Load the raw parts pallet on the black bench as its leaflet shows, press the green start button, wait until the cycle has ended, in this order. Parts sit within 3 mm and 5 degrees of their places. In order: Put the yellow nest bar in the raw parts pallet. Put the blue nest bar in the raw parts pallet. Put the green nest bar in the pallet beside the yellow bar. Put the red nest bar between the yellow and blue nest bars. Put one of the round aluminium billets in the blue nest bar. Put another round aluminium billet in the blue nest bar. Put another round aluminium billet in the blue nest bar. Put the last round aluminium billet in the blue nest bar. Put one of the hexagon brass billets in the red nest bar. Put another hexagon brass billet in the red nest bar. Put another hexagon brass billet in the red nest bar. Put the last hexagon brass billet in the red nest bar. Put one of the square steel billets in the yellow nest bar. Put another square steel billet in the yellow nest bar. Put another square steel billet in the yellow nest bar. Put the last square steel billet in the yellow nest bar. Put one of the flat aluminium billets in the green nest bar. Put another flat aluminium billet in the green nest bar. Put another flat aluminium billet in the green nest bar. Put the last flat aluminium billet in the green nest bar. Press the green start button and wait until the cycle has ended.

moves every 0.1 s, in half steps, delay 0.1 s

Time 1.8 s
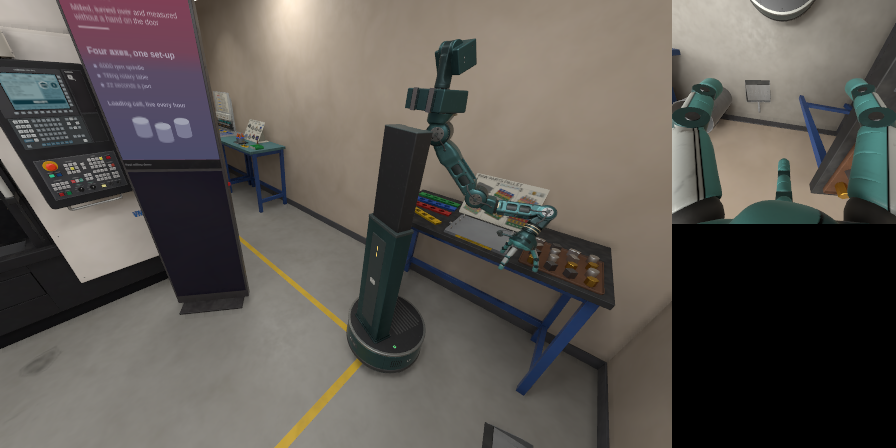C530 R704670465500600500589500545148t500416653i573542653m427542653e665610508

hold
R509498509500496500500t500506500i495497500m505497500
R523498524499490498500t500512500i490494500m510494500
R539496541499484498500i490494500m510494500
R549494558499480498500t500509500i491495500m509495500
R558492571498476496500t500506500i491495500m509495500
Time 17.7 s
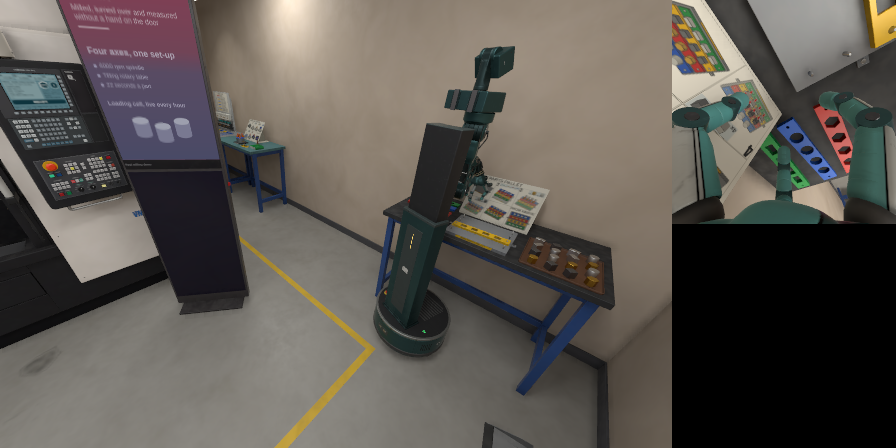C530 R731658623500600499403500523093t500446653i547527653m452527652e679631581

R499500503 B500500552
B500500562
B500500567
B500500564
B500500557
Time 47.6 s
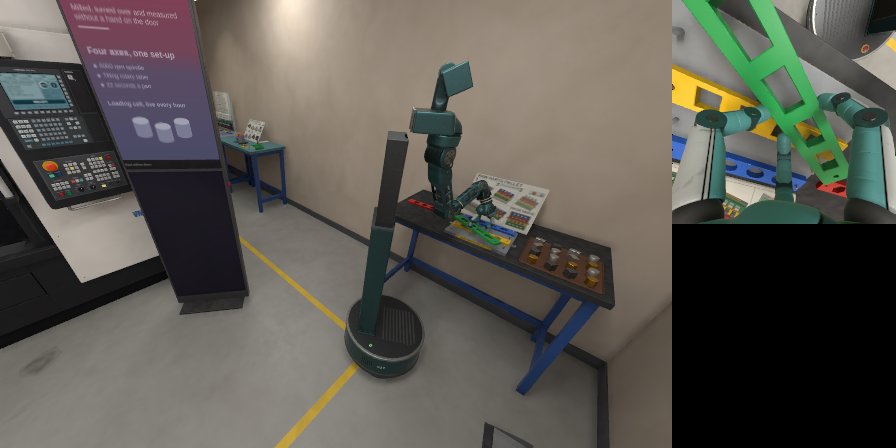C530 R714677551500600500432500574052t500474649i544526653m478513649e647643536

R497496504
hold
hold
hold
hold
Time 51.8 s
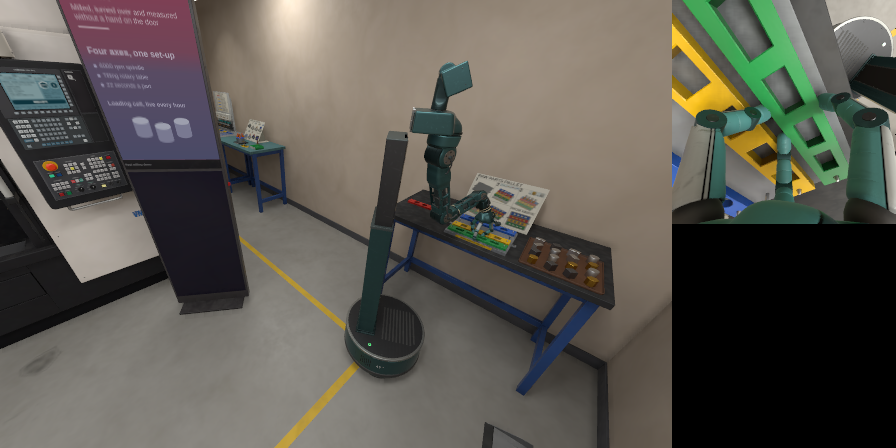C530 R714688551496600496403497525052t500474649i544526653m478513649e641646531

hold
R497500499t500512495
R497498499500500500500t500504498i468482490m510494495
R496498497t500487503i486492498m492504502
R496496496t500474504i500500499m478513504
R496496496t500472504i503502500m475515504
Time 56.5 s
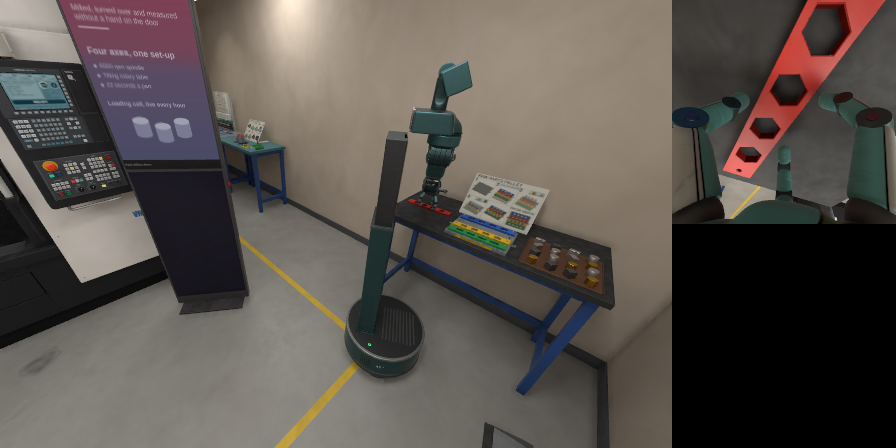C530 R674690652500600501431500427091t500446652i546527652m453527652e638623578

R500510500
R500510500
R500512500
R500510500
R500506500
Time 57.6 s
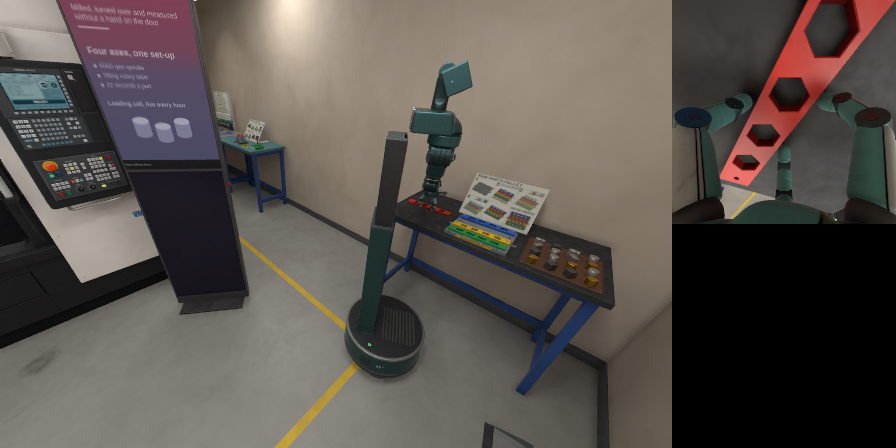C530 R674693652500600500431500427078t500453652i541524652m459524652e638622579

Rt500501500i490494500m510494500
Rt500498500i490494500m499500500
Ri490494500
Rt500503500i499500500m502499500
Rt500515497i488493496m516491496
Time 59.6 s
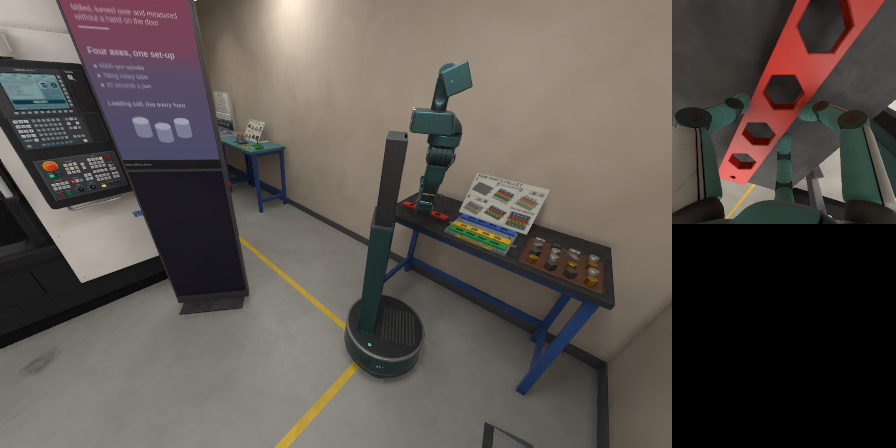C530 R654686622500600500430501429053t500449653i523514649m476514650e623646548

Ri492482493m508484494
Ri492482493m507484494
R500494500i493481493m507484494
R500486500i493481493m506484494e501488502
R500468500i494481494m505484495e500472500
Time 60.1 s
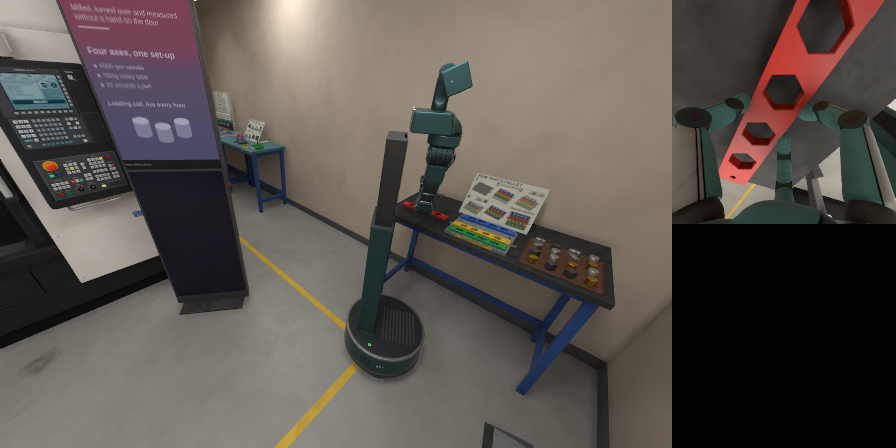C530 R655685622500600500430500429053t500450653i523514649m476514650e623646549

R500454500i494481494m505484495e500458500
R500448500t500534490i494481494m504483495e501454502
R499448498i495481494m504483495e501456502
R499456498i495481494m503482495e500458500
R499472498i495481494m503482495e499466498
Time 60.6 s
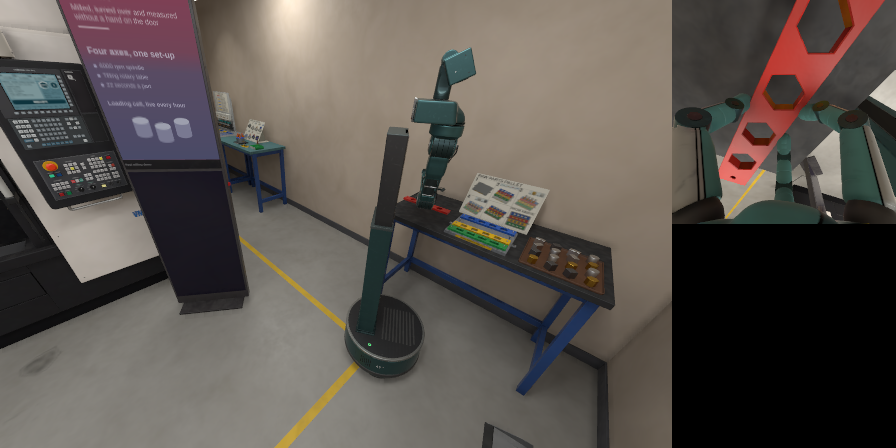C530 R655674622500600500430500429054t500450652i524514649m476514650e623636549

Ri495481494m503482495
Ri495481494m503482495
Ri495481494m503482495
Ri495481494m503482495
Ri495481494m503482495
Ri494481494m503482495 B500500497
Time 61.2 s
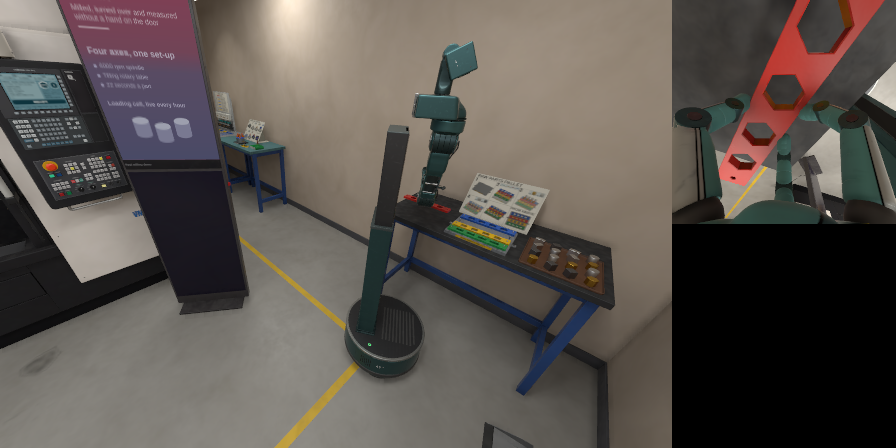C530 R655672622500600500430500429054t500450652i524514649m476514649e623632549

R500496500i494481494m503482495 B500500485
Ri494481495m503482496 B500500467
Ri494482495m503482496 B500500450
R503496496i494482494m502482496 B500500439
Ri494481494m502482496 B500500433
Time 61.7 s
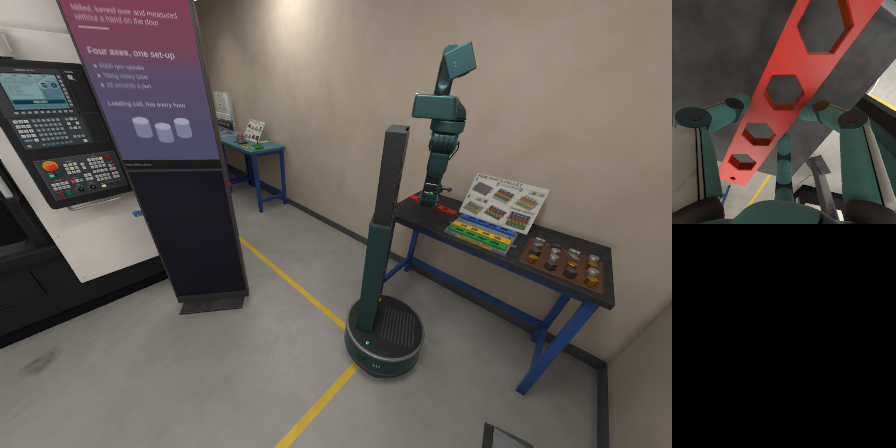C530 R665672616500600500423500436054t500450652i524514649m476514649e625632546

Ri494481494m502482496 B500500434
Ri494481494m502482496 B500500440
Ri494481494m502482496 B500500451
Ri494481494m502482496 B500500467
R498496501i494481494m502482496 B500500485
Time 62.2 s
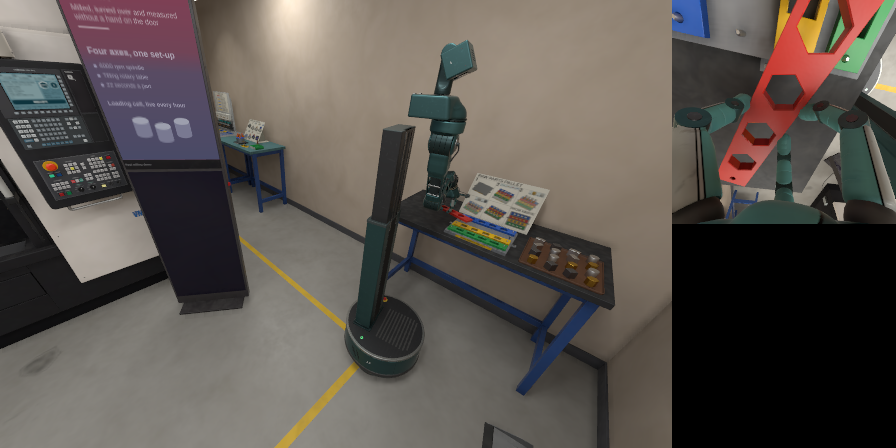C530 R684672597500600500411500455054t500450652i524514649m476514649e630632538

R496496502i494481494m502482496 B505500500
Ri494481494m502482496 B513500509
Ri494481494m502482496 B524500514
Ri494481494m502482496 B535501519
Ri494482494m502482496 B544501524
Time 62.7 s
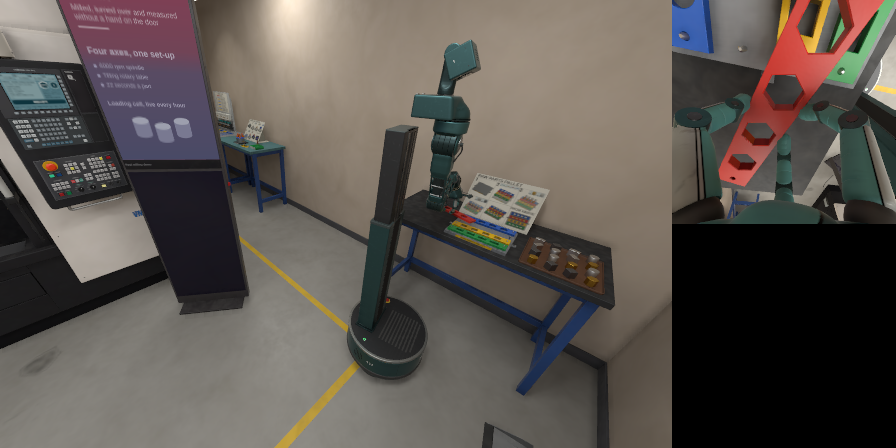C530 R687672596500600500412500453054t500450652i524514649m476514649e634632536

R507498496i494482495m502482497 B552501528
Ri494482495m501482497 B558502530
Ri494482495m501482497 B563502534
Rt500534490i494482494m502482496 B567502536
Ri494482494m502482496 B570502537
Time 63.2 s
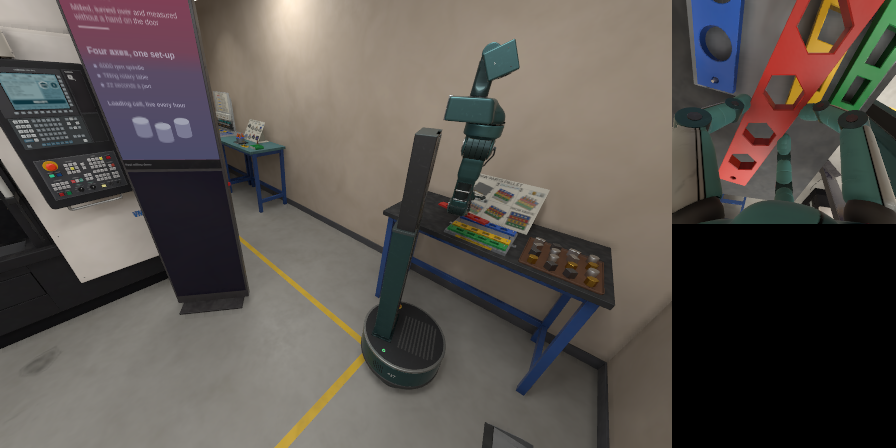C530 R704672591500600500417500444054t500450652i524514649m476514650e657632526

Ri494482494m502482496 B570503538
Ri494482494m501482496 B568502537
Ri494482494m501482496 B565502534
Ri494482494m502482496 B561502532
Ri494482494m501482496 B554502530
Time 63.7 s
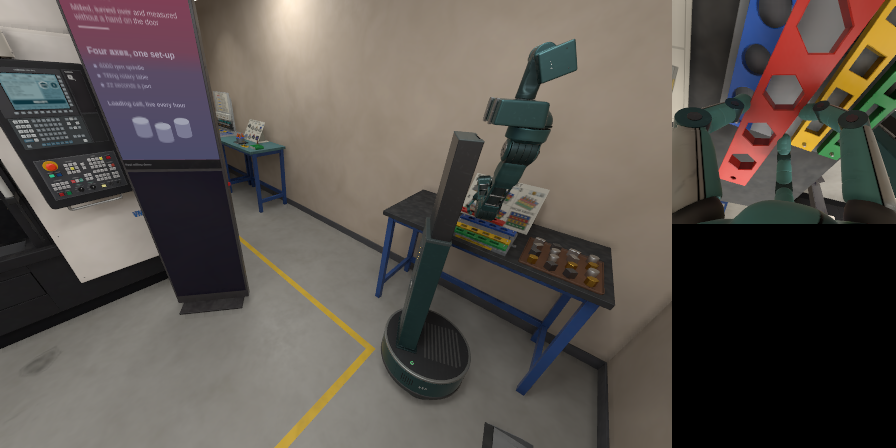C530 R726672588500600500426500433054t500450652i524514649m476514650e687632517

Ri494482494m501482496 B546501524
Ri494482494m501482496 B537501519
Ri494482494m501482496 B528501515
Ri494482494m501482496 B518501509
Ri494482494m501482496
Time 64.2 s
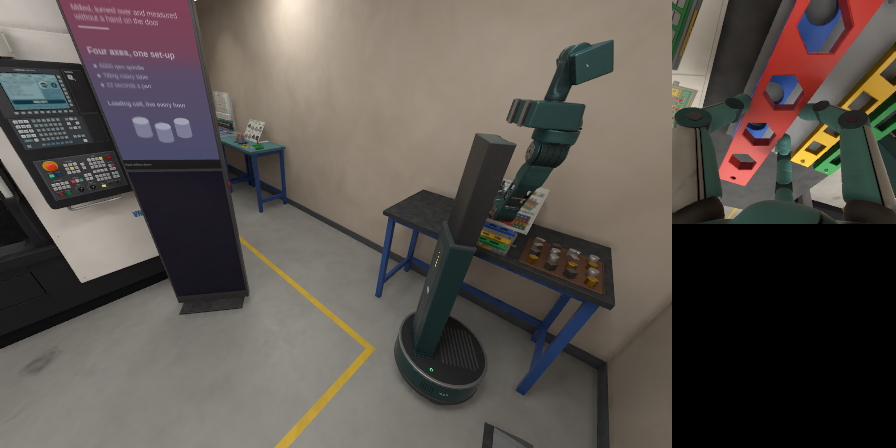C530 R739672587500600500431500427054t500450652i524514649m476514649e707632513

Ri494482494m501482496
Ri494482494m501482496
Ri494482494m501482496
Ri494482494m501482496
Ri494482495m502482497
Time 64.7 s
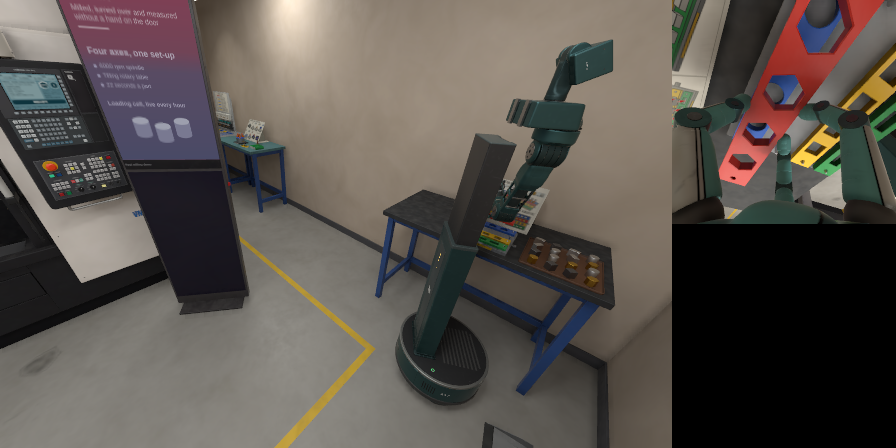C530 R739672587500600500431500427054t500450652i524514649m476514649e709632513

Ri494482495m502482497
Ri494482494m501482496
Ri494482494m502482496
Ri494482494m502482496
Ri494482494m502482496
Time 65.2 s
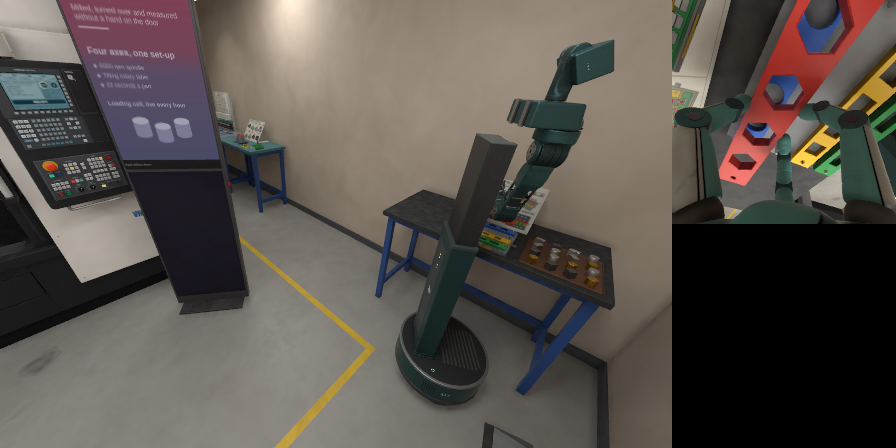C530 R739672587500600500431500427054t500450652i524514649m476514650e709632513

R498500492i494482494m502482496
R494506479i494482494m502482496
R486512464i494482494m502482496
R480518452500502500500i494482494m502482496
R479520446i494482494m502482496
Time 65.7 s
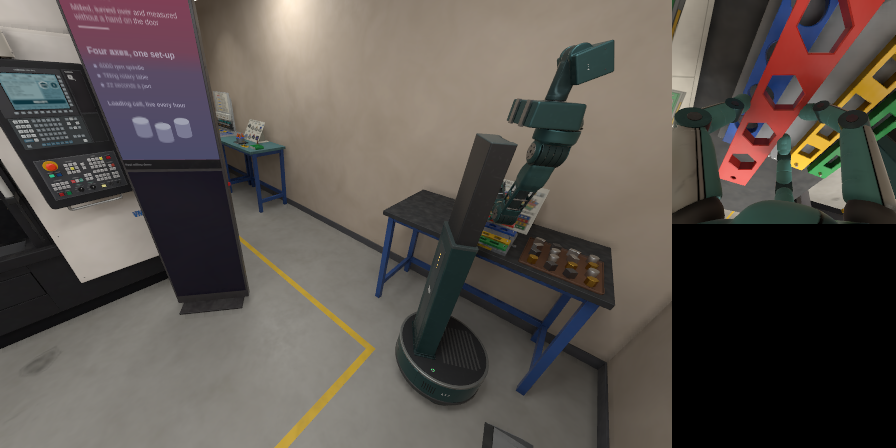C530 R737674582500600500431500427054t500450652i524514649m476514650e708633509

R480520447i494482494m502482496
R485518456i494482494m502482496
R487514466500502500500i494482494m502482496
R492506479i494482494m502482496
R495500491i494482494m502482496
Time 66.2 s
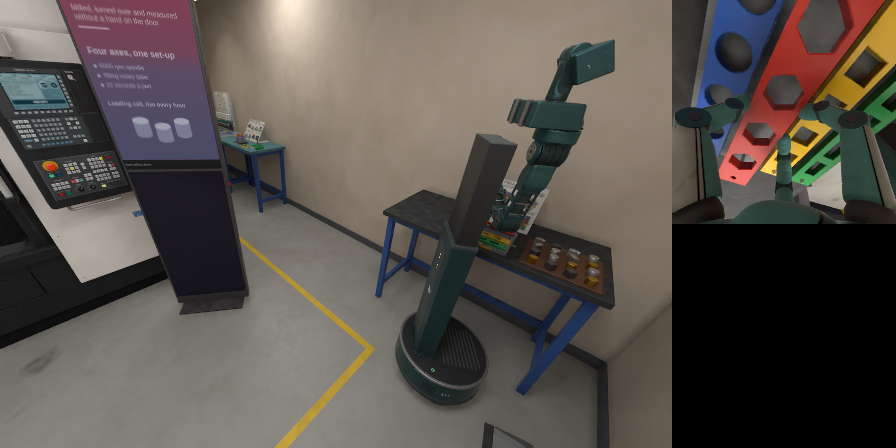C530 R733679571500600500430500428054t500450652i524514649m476514650e704636496

Ri494482494m502482496
Ri494482495m502482496
Ri494482495m502482496
R500500500i494482494m502482496
R500504500502500499500i494482494m502482496
R499508498i494482494m502482496
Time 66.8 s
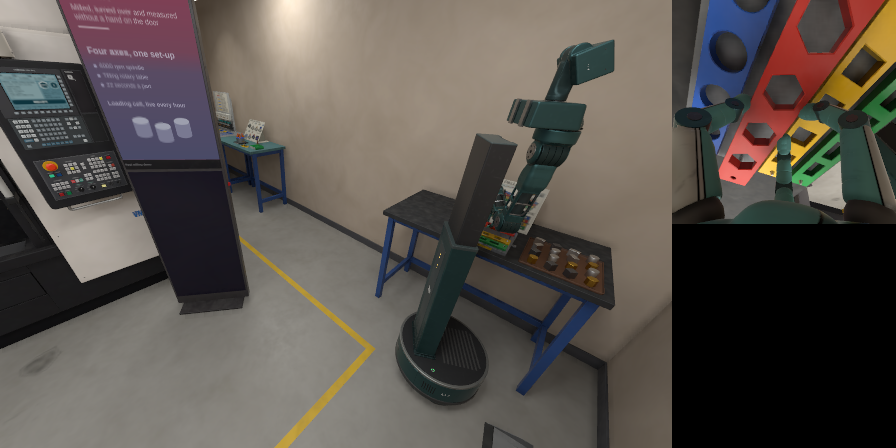C530 R732680570500600500430500428054t500450652i524514649m476514650e704637495

R499510498501498497500i494482494m502482496
R500508500i494482494m502482496
R500508500502500499500i494482494m502482496
R500508500i494482495m502482496
R499510498i494482495m502482496
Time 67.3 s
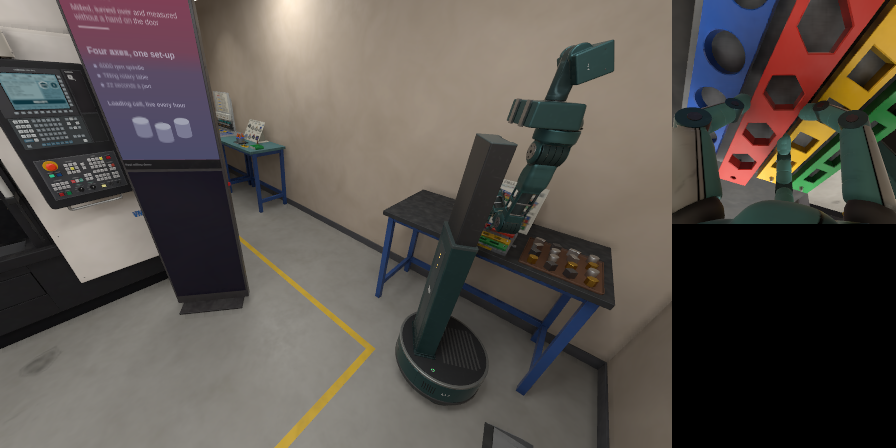C530 R732683570500600501431501428054t500450652i524514649m476514650e703637494

R499510498i494482494m502482496
R500512500i494482494m502482496
R501508502i494482494m502482496
R500508500i494482494m502482496
R500508500i494482494m502482496
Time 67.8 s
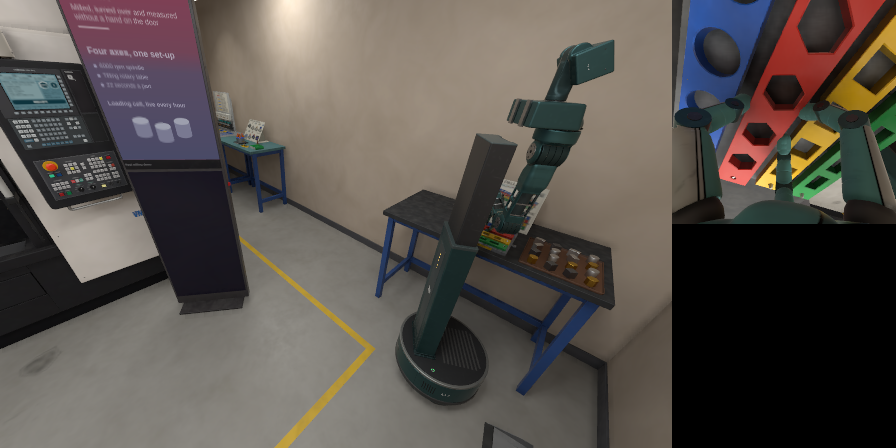C530 R732686570500600501430501428054t500450652i524514649m476514650e703637494

R500508500i494482494m502482496
R500504500i494482494m502482496
Ri494482494m502482496
Ri494482494m502482496
Ri494482494m502482496
R500502500t500531491i492486495m504487497
Rt500514498i496494498m502495499
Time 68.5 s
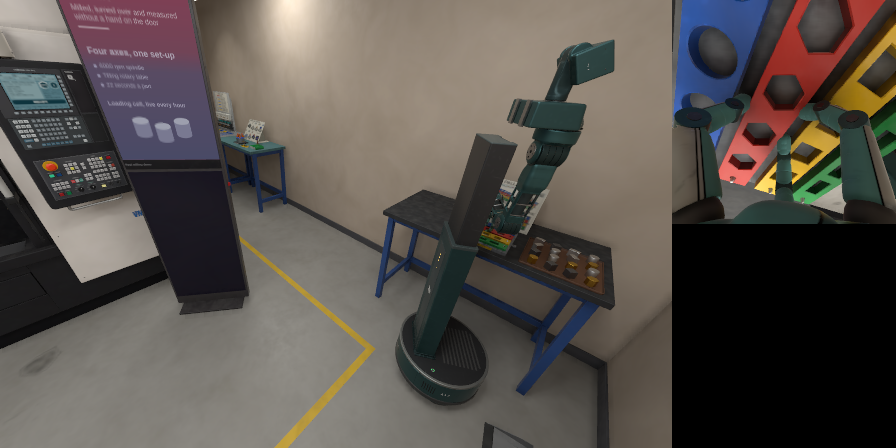C530 R732688570501600501430501428054t500450652i524514649m476514650e703637493

R501500502t500499500i500500501m499500500
R504498504i501501500
R505498506t500499500i502501500m498501500
R505496506t500499500i502501500m498501500
R505492506t500497500i503502500m497502500
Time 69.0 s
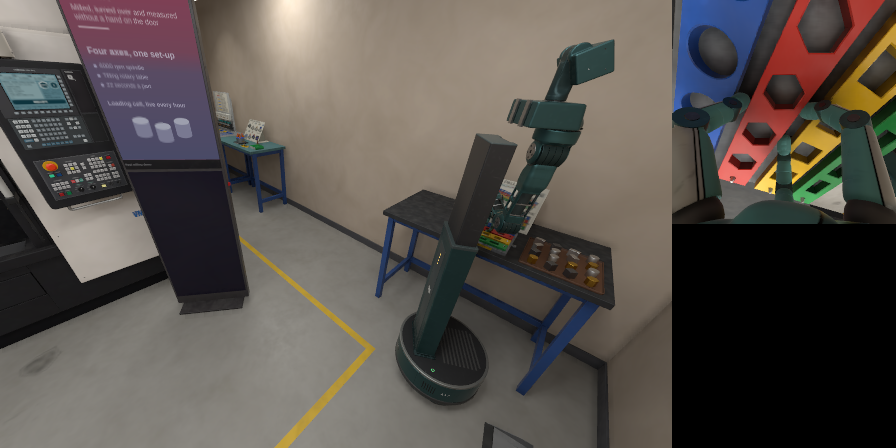C530 R732688570500600501430501428059t500447652i526515650m474515650e703637494

R505484506t500495500i513507501m487507501
R505474506i518510502m482510502
R504466503t500494500i519511501m481511501
R498462496498500501500i508505501m492505501
R496462496t500501500i501500500m500500501
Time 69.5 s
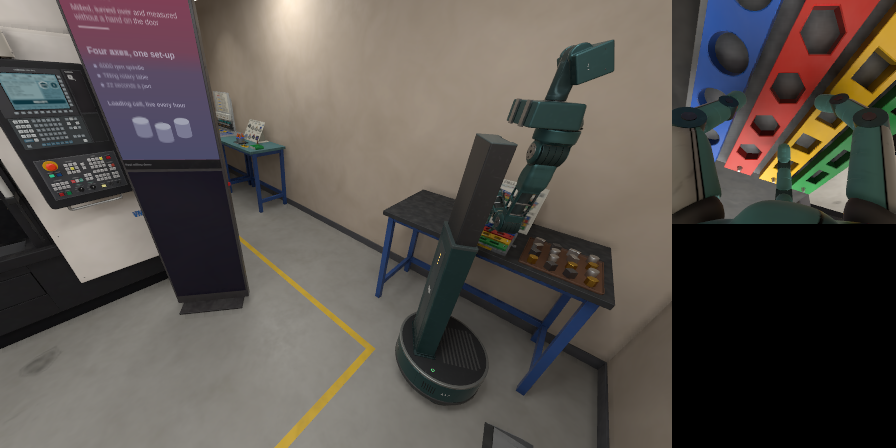C530 R733682571501600501430501428091t500442652i545526652m455526652e703637495

R496464496498500501500t500504500
R496476497t500505500
R499490498t500505500m501499500
Rt500505500
Rt500505500
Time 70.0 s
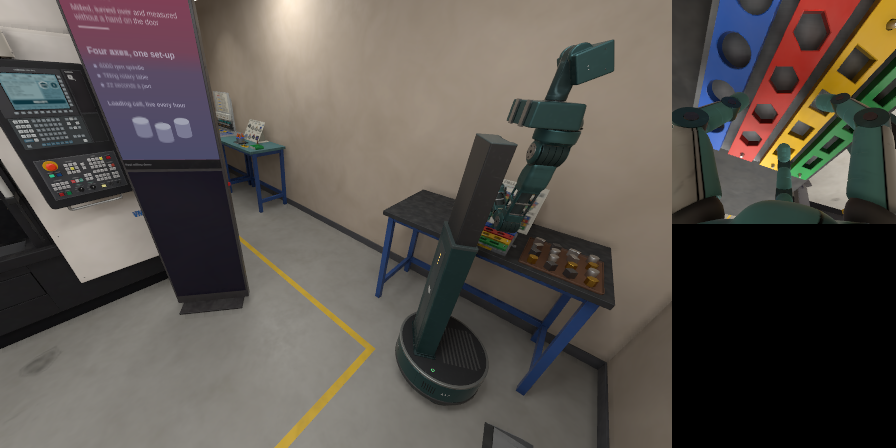C530 R732676570500600500430500428085t500447652i543525652m457525653e704637496

Rt500501500m501499499
R508496494500504500500t500505500i494497500m506497499
R521492483500512500500t500510500i490494500m510494500
R535494471500520500500t500512500i490494500m510494500
R546496463500526500500t500512500i490494500m508495500
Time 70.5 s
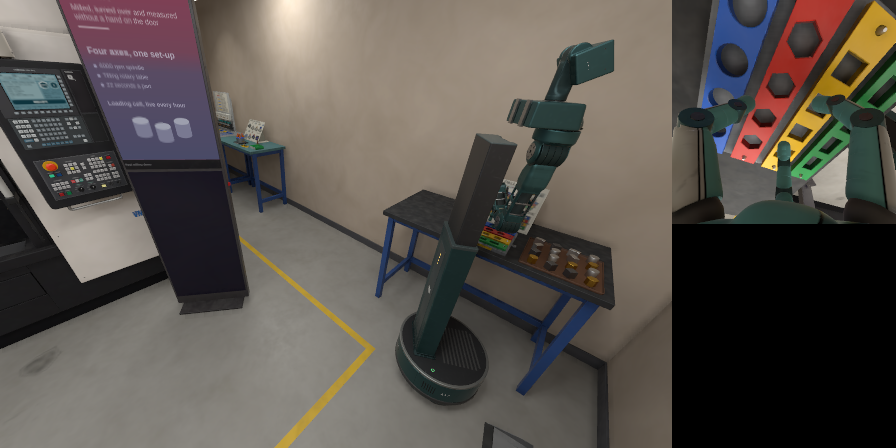C530 R735675568500600500426500432070t500456652i537522652m464521652e704637496

R556498456500530500500t500504499i494497499m505497499
R560502450497534499500t500501500i500500501m500500501
R562504444497536499500t500501500i499500500m501500500
R562504444500536500500t500511497i488493496m512493496
R560504441500536500500t500502500i498499500m502499500
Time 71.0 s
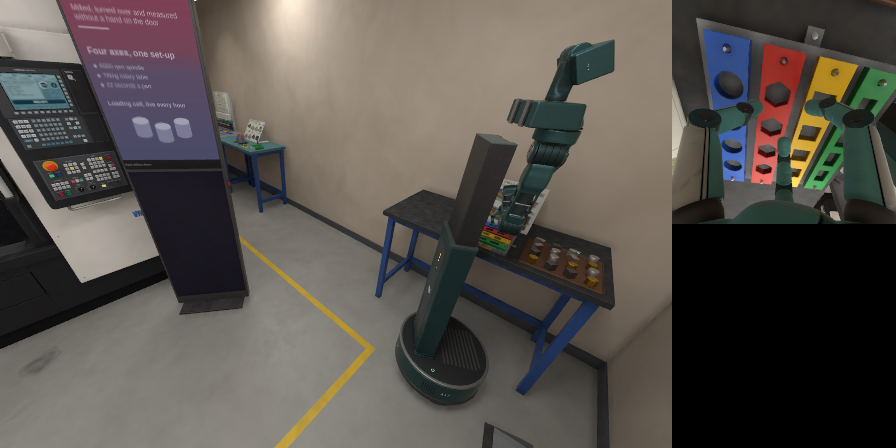C530 R752675554499600500408500460051t500465652i529517652m471517652e705637491

R557504440499536498500t500505499i493496498m508496498
R556504438499536498500t500496502i505503502m495503502
R553504437499536498500
R553504435497536499500
R550504435497536499500
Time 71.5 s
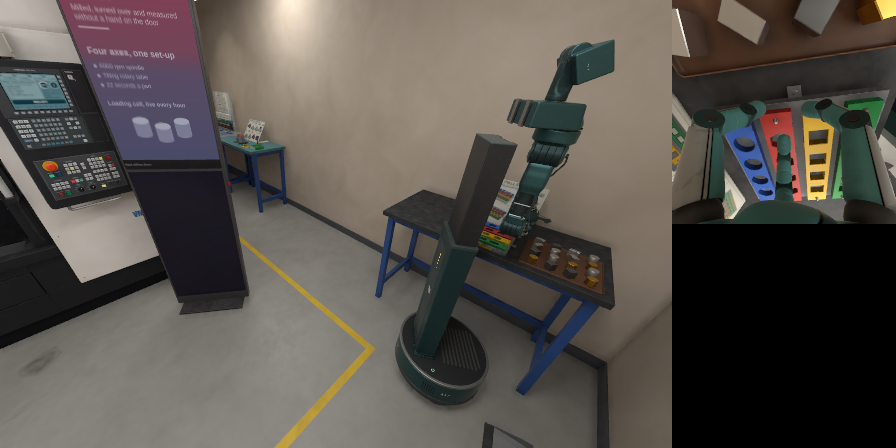C530 R765676539500600500401500489049t500466652i528516652m472516652e706637489

R550504435499536498500
R548504431499536498500
R545504430500536500500
R543504429500536500500
R543504429497536499500
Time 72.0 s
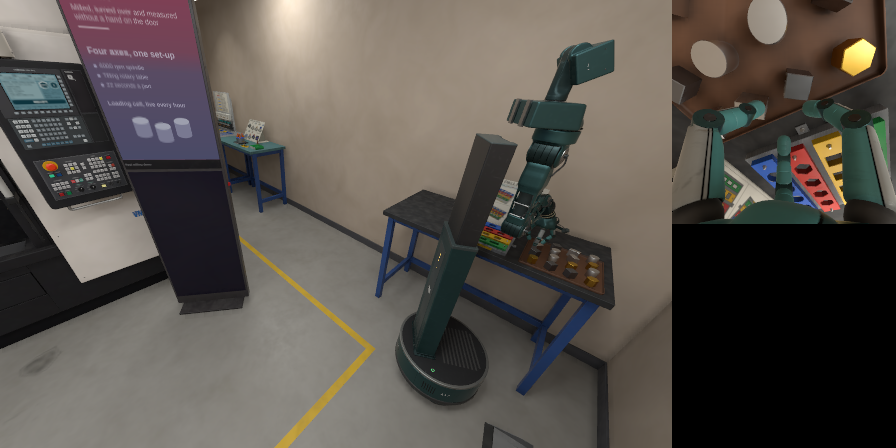C530 R778677520499600501402499522052t500466652i529517652m471517652e708637488

R542504427497536499500
R536502433499532498500
R528502441499528498500
R522502455497522499500
R515502468497516499500
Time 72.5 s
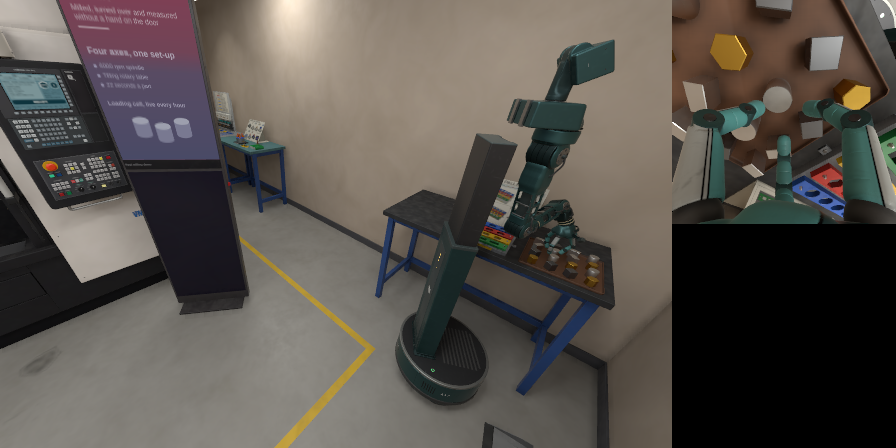C530 R787678503500600500413500550052t500466652i529517652m471517652e712637488

R508502480500510500500
R503500492500504500500
hold
hold
hold
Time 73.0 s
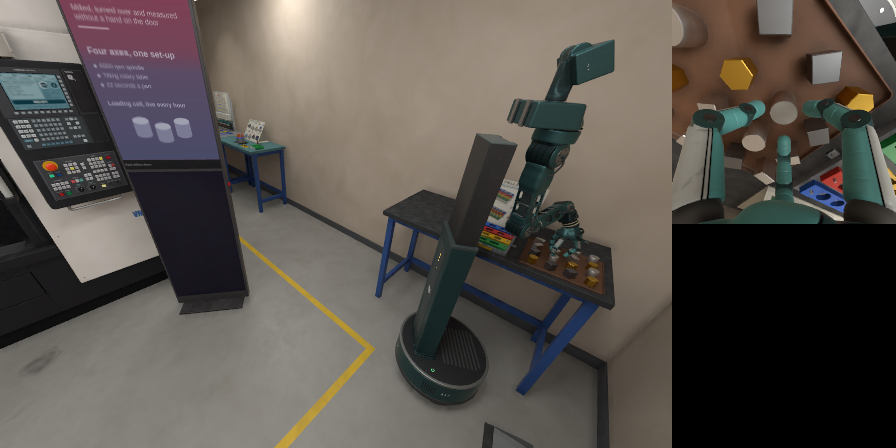C530 R788678499500600500416500555052t500466652i529517652m471517652e713637487

R501504502
R502510504
R502512504
R501512502
R500510500
R497510499
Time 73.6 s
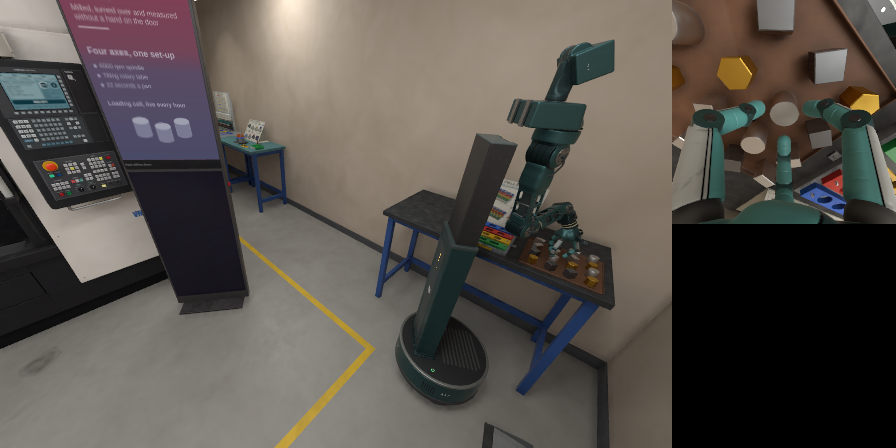C530 R789681500500600500416500555052t500466652i529517652m471517652e713637487

R498512501
R500512500
R502512499
R500512500
R500512500
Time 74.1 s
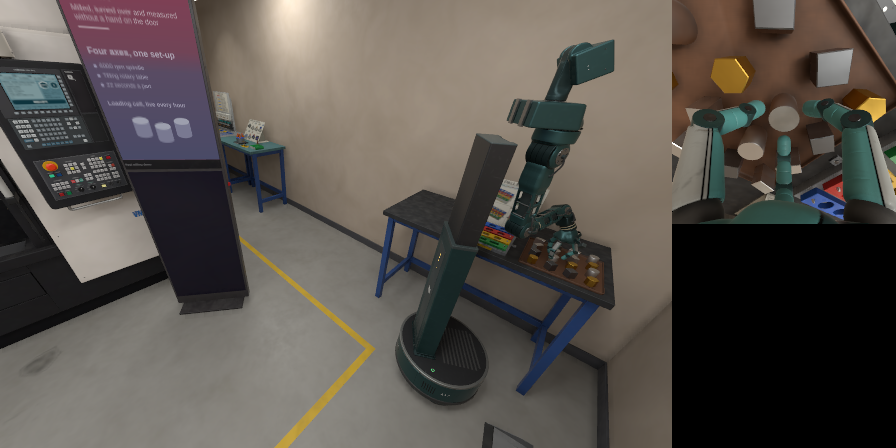C530 R789684500500600500416500555052t500466652i529517652m471517652e713637487

R500510500
R500510500
R500512500
R500512500
hold
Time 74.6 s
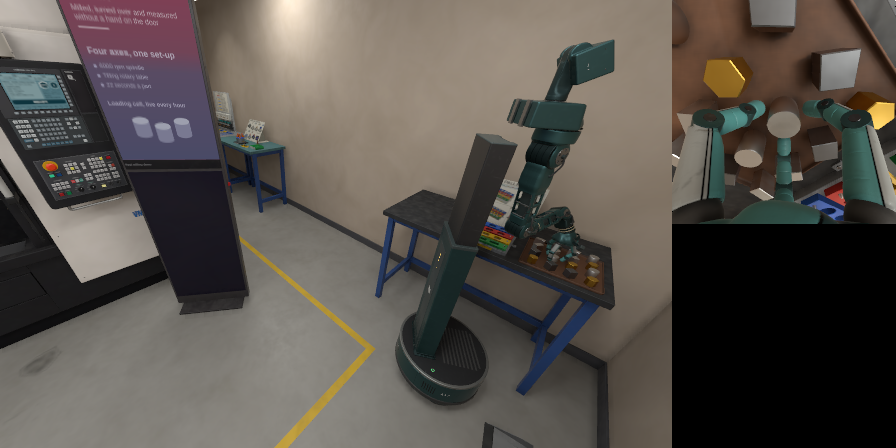C530 R788687500500600500416500555052t500466652i529517652m471517652e712637487

hold
R500500500
hold
Rt500503500i498499500m502499500
Rt500508500i493496500m507496500
Rt500512500i490494500m510494500
Rt500512500i490494500m510494500
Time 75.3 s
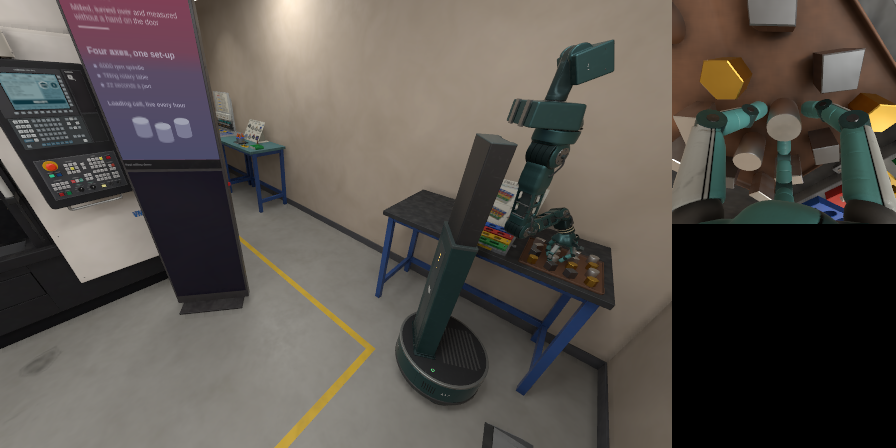C530 R788688500500600500416500555043t500470652i526515652m474515652e712637487

Rt500502499i498499499m502499499
Rt500506496i491495495m508495495
Rt500512493i484491491m515491491
Rt500511496i487492494m512493494
R500496500t500510496
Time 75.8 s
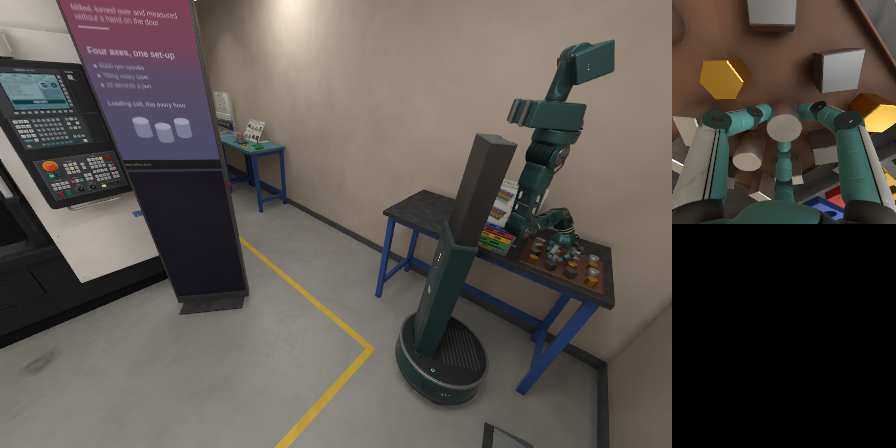C530 R788688500500600500416500555034t500474652i522513652m478512651e712637487

R501478502
R500460509500498500500
R500446527500492500500
R498442550500486500500i487492494m512493495
R494454577500480500500t500512495i485491493m514492494
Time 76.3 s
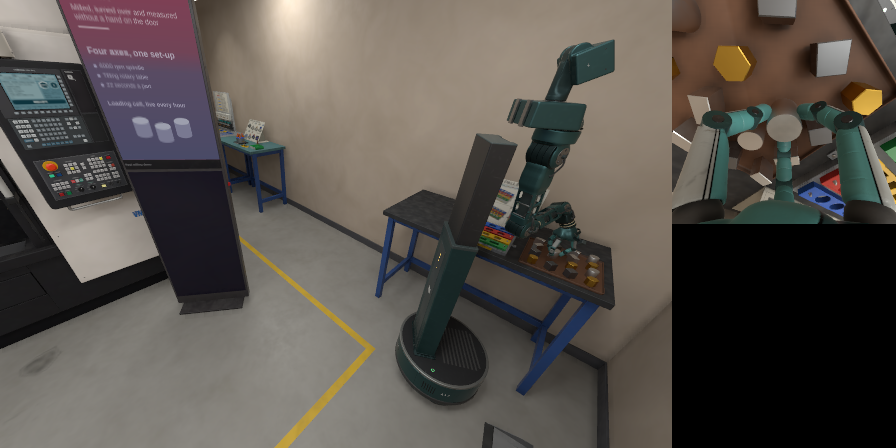C530 R788678506500600500413500550034t500474652i522513652m478512651e714636489

R490470597500474500500t500514494i483490491m516491492
R483486605500472500500i482489491m517490492
R480494607500472500500t500514494i482489491
R474498605501472502500
R469498603503472501500
